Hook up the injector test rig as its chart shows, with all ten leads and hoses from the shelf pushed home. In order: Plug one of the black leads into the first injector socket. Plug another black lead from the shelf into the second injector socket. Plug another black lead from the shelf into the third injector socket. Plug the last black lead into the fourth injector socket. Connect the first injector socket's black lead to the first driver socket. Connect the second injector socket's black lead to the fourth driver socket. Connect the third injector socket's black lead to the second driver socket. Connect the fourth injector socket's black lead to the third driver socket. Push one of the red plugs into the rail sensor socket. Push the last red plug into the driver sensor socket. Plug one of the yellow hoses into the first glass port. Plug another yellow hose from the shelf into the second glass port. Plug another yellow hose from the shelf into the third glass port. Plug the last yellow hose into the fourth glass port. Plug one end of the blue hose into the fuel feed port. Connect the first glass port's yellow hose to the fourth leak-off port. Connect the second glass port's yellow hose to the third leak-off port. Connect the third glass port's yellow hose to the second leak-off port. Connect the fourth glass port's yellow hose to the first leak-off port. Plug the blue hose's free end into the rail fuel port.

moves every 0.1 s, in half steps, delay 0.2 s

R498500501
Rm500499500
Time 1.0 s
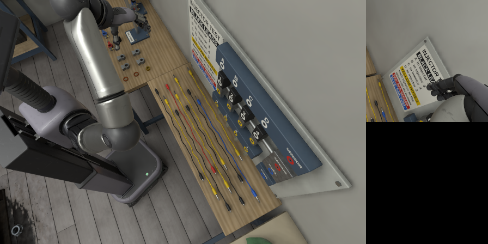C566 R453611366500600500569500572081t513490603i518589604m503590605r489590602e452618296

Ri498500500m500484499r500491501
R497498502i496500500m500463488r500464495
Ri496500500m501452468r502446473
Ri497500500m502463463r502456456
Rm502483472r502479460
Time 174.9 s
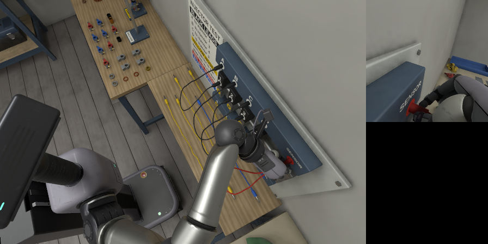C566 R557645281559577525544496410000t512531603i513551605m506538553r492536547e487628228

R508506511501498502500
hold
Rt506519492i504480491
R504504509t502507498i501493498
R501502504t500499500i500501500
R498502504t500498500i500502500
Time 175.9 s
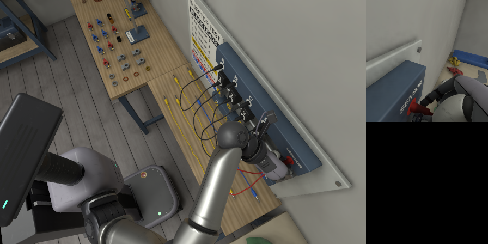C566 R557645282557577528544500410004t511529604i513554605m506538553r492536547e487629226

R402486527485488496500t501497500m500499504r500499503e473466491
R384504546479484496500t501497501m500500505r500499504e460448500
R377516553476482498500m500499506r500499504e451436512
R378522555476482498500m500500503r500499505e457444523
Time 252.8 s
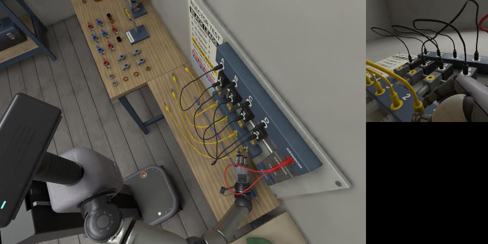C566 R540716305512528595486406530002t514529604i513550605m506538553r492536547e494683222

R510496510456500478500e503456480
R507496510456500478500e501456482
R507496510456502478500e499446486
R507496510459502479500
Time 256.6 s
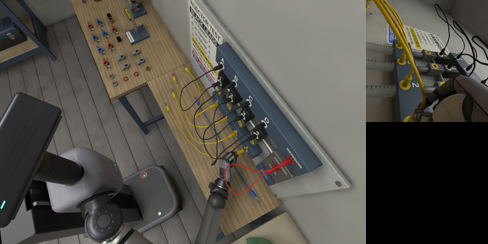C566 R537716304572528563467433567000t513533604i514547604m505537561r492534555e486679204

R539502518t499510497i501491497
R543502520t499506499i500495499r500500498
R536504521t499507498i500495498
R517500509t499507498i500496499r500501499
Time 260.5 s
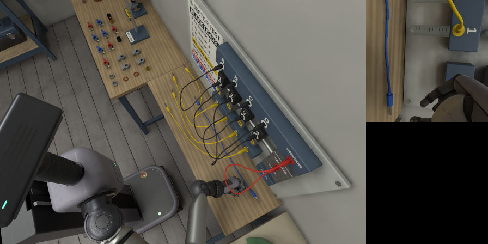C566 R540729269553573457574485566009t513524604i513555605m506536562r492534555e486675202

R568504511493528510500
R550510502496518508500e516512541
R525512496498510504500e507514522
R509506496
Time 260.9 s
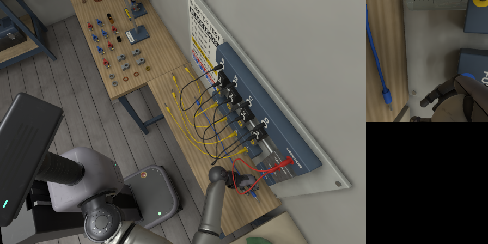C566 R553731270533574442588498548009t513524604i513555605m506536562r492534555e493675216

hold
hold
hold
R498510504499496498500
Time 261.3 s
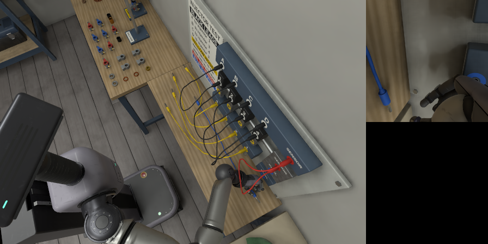C566 R556732269529575440590500544009t513524604i513555605m506536562r492534555e494677218

R498526507499492498500
R497552510500484500500
R497572510500480500500
R501578504500484500500
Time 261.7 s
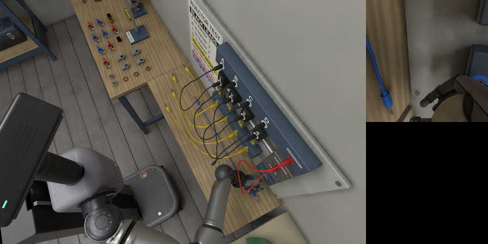C566 R556735270531574441588500547009t513524604i513555605m506536562r492534555e494677219

R503572498500490500500
R505552494
R504534492
R502516496
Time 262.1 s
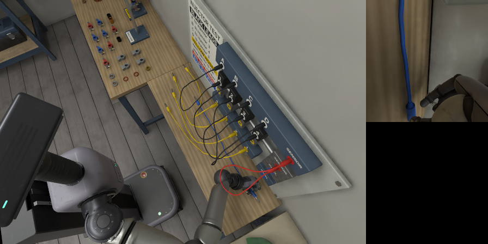C566 R557748270536574444584500554009t513524604i513555605m506536562r492534555e494681220

hold
R499506498500500500500
hold
hold
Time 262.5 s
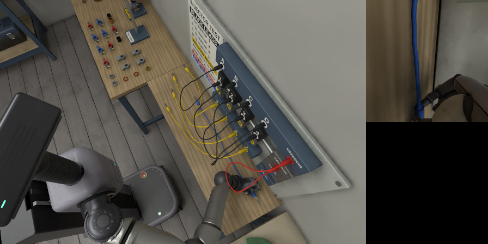C566 R557750270537574444584500555009t512524604i513554605m506536562r492534555e494682221

Rt502501500
hold
hold
hold
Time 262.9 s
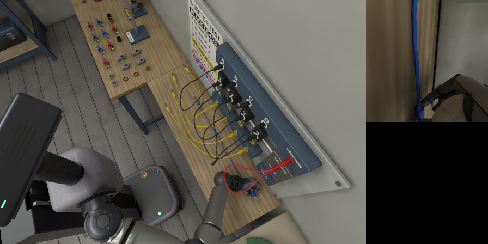C566 R557750270537574444584499555009t512524604i513554605m506536562r492534555e494682220

hold
Ri500501500
Rt503501500
hold
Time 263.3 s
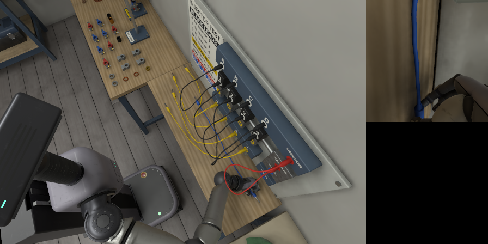C566 R557750270537574444584499555009t512524604i513554605m506536562r492534555e494682220

hold
R499506498
hold
Rt502505500i500496500
Rt501505500
Ri501495500
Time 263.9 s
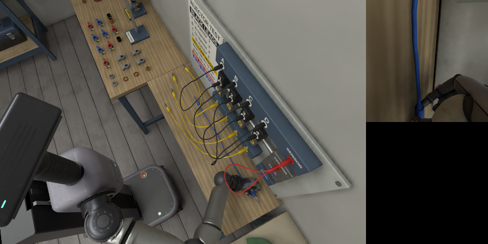C566 R557750270537574444584499555009t512524604i513555605m506536562r492534555e494682220

Rt501505500i501494500
Rt501505500i501494500
Rt501501500i501493500
Rt501504499i501493498
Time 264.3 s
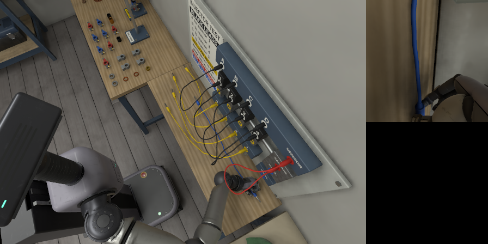C566 R558750270538574444583499555004t512528605i513553606m506536562r492534555e494682220

Rt501510496i502487495m500500498r500500498
Rt502516494i503482492m500500497
Rr500500497
R496504495t502515495i504481493m500500497
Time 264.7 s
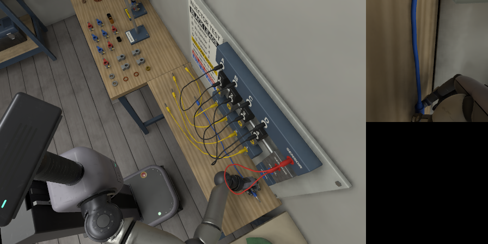C566 R558750270538574445583499555002t512529605i513552606m506536562r492534555e494682220

R496494495m500500497r500500498e497502492
R495482496500500500500r500500498
R485472496502492496500m500500497r500500498
R475460494507486490500
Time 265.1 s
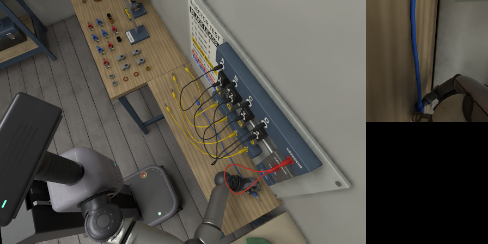C566 R558750269538574444584499555000t512531604i516551606m506536558r492534552e494682220

R464456489511478482500t504510497i496487495m500500497r500500498
R458460487515472476500t505507498i495492497r500500498
R455464487518468474500t506508498i496491497m500501498r500501498
R456468488519466475500i500491497
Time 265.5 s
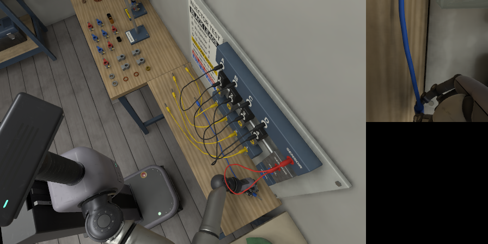C566 R555744269545574450579493560000t510530604i518550606m506536555r492534550e491680213

R460472490520466477500t503511497i502490497
R467476493519464478500t501513496i502488496r500501499
R474480495518462481500t500514495i502487495
R479484499521462484500t500512496i502488496
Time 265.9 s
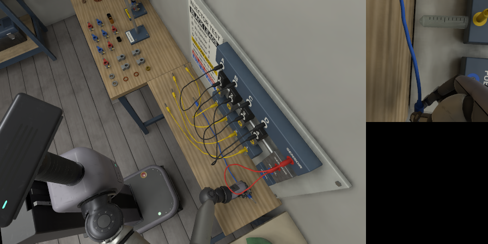C566 R548739267564570469564474573002t515529605i513550606m506537553r492535548e484678200

R487488502520460487500t499508497i501492497r500501499
R494490505520460490500r500501500
R499494506520460493500m500500501
R503494508519458495500r500500501
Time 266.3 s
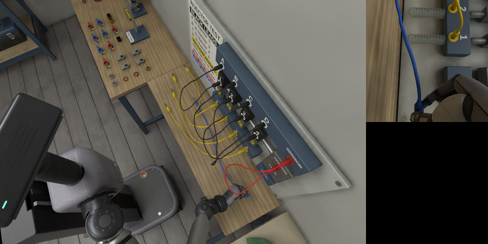C566 R545735267576565493543459581002t515529605i513550606m506537553r492536547e477676192

R506494511518458497500
R508492514517458499500
R511490517517458502500
R510486520516456505500
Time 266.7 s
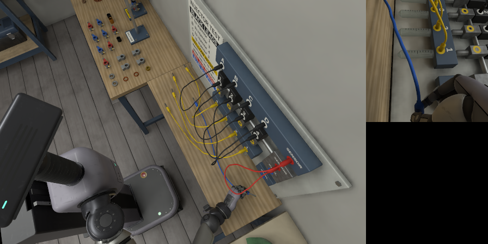C566 R545734269577561520520448583002t514529604i513551606m506537554r492536548e474675190

R507482520513456508500
R502474516514456509500
R494468509516456511500e516498515
R488460504517456509500
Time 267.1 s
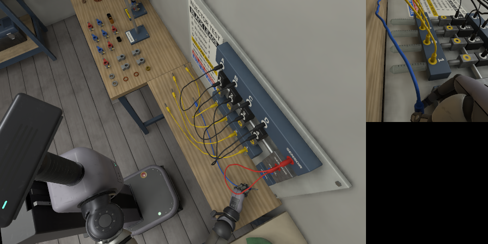C566 R547732273567559544500440580002t514529604i513551606m506537554r492536548e477675192

R484454495517458509500
R480448490517458509500
R483450491517460509500
R491452494516464508500
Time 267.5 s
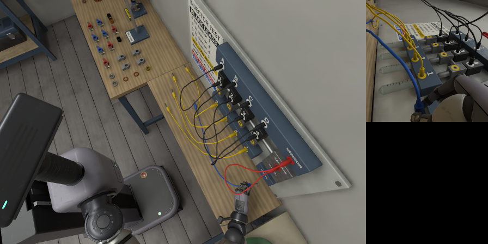C566 R546725274550557565484432572002t514529604i513551606m506537554r492536548e479674194

R504464502514472505500t499508498
R513474508510482503500
R513486508504490502500
hold
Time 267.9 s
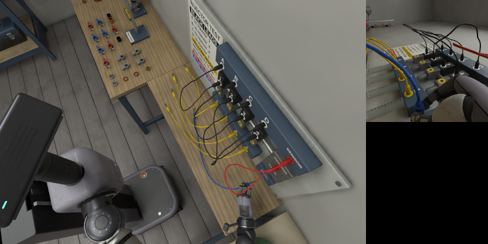C566 R543717273532552579473425560003t513529604i513551606m506537554r492536548e482673197

hold
hold
R504498505498498501500
R512498509498498504500
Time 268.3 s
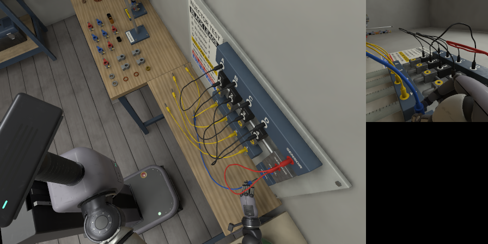C566 R545716274528551581471424558003t512529605i513550605m506537554r492536548e484674200

R521498514498496504500e523498530
R525500516498496504500e526492538
R524498515e525492536
R518498511e519494528
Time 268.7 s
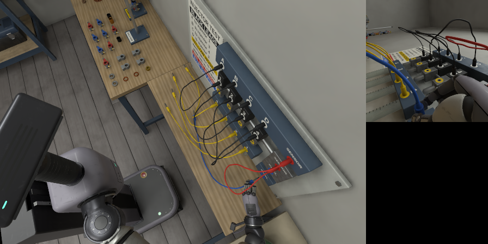C566 R547716275525552581472424558003t512529605i513550605m506537554r492536548e486674202

R510498507e512494519
R505498506
hold
hold
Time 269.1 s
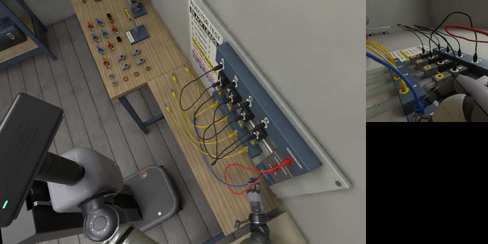C566 R551716277524553581472424558003t512529605i513550605m506537554r492536548e489672207

R498498501
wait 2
R504500502509500506500t502513496i502488497
R507502502521500511500t502515495i502486496
R510504503528500514500i502486495m500500499r500500499
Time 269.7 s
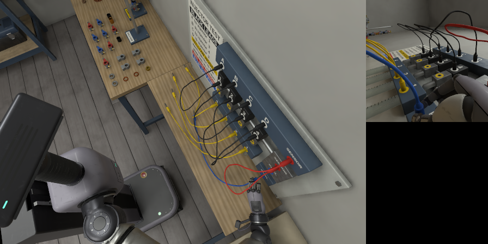C566 R551716277524553582472423558003t512529605i513550605m506537554r492536548e490672208

R508504504531500514500
R507504502531500514500
R505504504532500516500
R506504505532500516500t502517494i503485494
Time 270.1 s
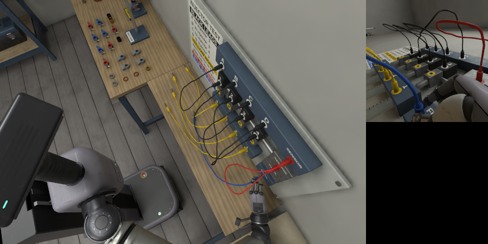C566 R553716278520541589478413544002t512529605i513550606m506537553r492536547e492677213

R508504507528500514500t502520492i503482493
R509500508507500502500t503522490i504479491
R507496510483502491500t502525489i504477490
R509494508465502484500t503527487i505474487
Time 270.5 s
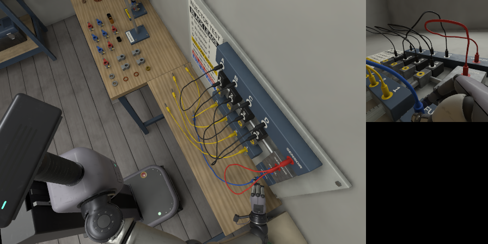C566 R553717278517526595486405528002t513529605i513550606m506537553r492536547e493685220

R509494508458502481500t503529486i506472485
R510494510457500480500
R510494510456502478500
R507496510456502478500
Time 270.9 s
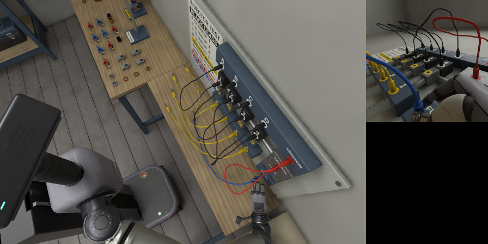C566 R554716278520541589478413545001t513530604i513550606m506537553r492536547e493680217

R506496508459502479500
R506498508471500485500
R506500505
hold
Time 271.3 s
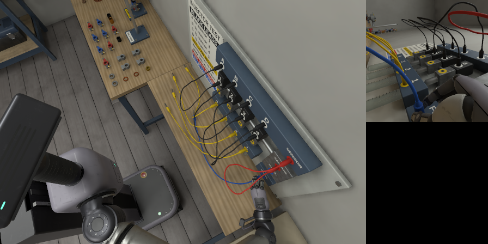C566 R555716279526558577469430564001t514530604i513550605m506537553r492536547e493671213

hold
R502500503t501527487i505475487e504490505
R500500503t500513496i502488496e502486503
R500498503t500499500i500501500e502486503
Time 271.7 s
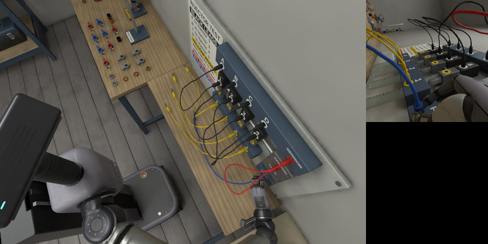C566 R555716279527560575467433566001t514530604i513550605m506537553r492536547e492668213

R498500501499502498500t501498500i500502500e498490497
R494500499501508492500t500497500i499503500
R489500498505514486500t500497500i499503500
R485500496508520481500t500497500i500503500
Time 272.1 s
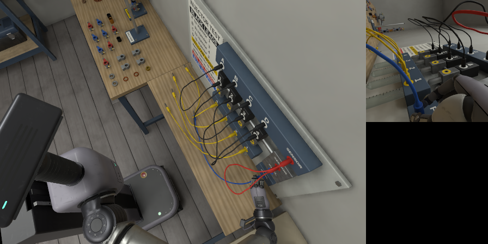C566 R555716279528560575467433567005t514527605i513552606m506537553r492536547e493666213

R482498496510520480500t500497500m500500501r500500501
R481500495510522477500t499498500i500501500m500500503r500499504
R482500496510522477500t499499500m500500505r500498505
R482500496510522477500t499500500i500499500r500498506
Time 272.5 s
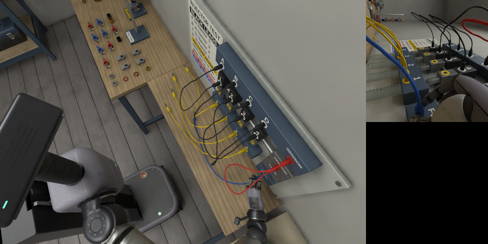C566 R553716278542553573468433567009t514524605i513555606m506537553r492536547e489666206

R483500498510520480500
R485502496510520480500m500500502r500500503
R487500500510520480500r500500502
R489502498510520477500m499500502
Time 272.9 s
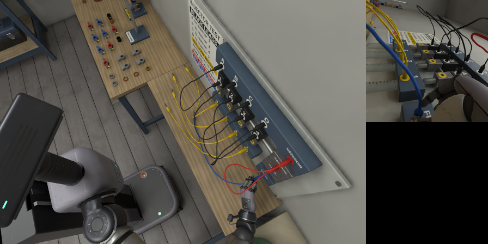C566 R551716277558542570468433567010t513524605i513555606m506537558r492534554e485668200

R490502500510520480500
R493502500506514485500m500500502
Rm500500502
hold
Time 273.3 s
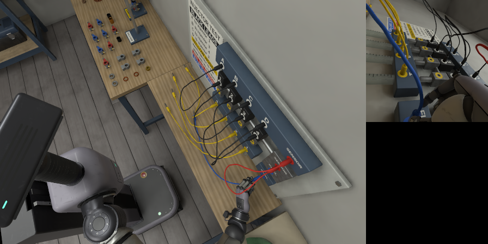C566 R550716277571530564468433567009t513524605i513554606m505537560r492534555e482671197

R498498501
Rm500500501
Rt499505500i500494500
R498498504t500506500
R498500504t500506500i501494500
Rt500505498i501494498
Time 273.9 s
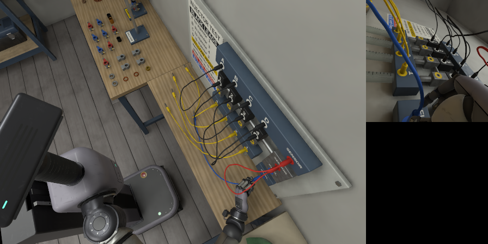C566 R549716277572528563467433567008t513524605i513554606m505537562r492534555e482671197

R500500503t501514495i502485494m500500498r500500498
R509498506t500501500i499500500m500499500r500500501
R517498509i500499500
R527498512t501510497i502490496m500500499r500500499
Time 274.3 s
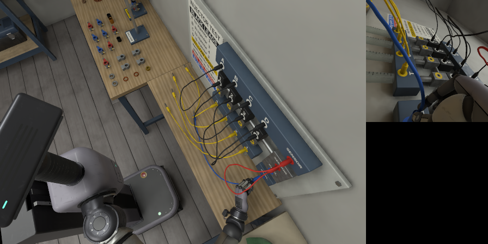C566 R550716277572528563467433567000t513531604i514546605m505537562r492534555e482671197

R531500514t502520492i504480491m500500497
R535500516t501516494i503485494
R539502518t500509497i501491497m500500497r500500498
R542504519t499510497i500491497m500500497r500500498
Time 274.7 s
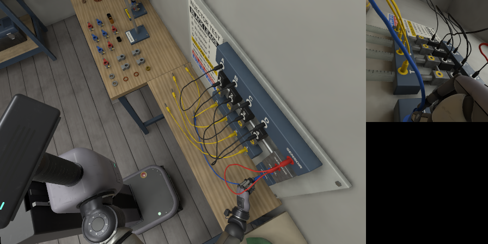C566 R551716278572528563467433567000t514531604i514545605m505537560r492534554e484672199

R533506520t499509497i498492497r500500498
R517502509i500491496m500500497r500500498
R508500507t500509497i500493497r500500498
R504500505t500507498i500495498m500500498r500500498
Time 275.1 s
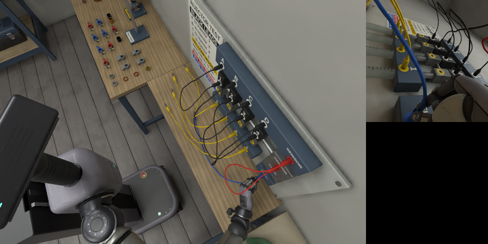C566 R554716279572528564467433567000t513531604i515545605m505537557r492534552e486672202

Rm500501498r500500498
Ri501494498r500501498
Ri500494498
hold
